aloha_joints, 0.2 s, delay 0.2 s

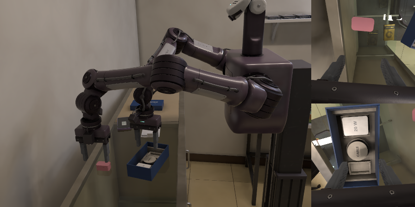R joints 117 -7 -112 82 -69 30 106, 450 99 83, 0 0 -100, 96 -28 0, 60. L joints 114 19 -128 62 -74 33 34, 619 207 89, 0 0 -100, -99 11 0, 70. Torso joints 796. Base. Camera 304 1051 605, 10 -93 -35, -99 -9 -5
[1.986, 0.326, -2.227, 1.086, -1.296, 0.575, 0.602, 0.64, 2.043, -0.123, -1.948, 1.434, -1.196, 0.517, 1.849, 0.55, 0.796, 0.000, 0.000, 0.000]

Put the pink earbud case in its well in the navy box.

[1.911, 0.232, -2.172, 1.066, -1.268, 0.529, 0.706, 0.64, 2.080, 0.082, -2.051, 1.534, -1.155, 0.517, 1.606, 0.80, 0.795, 0.000, 0.000, 0.000]
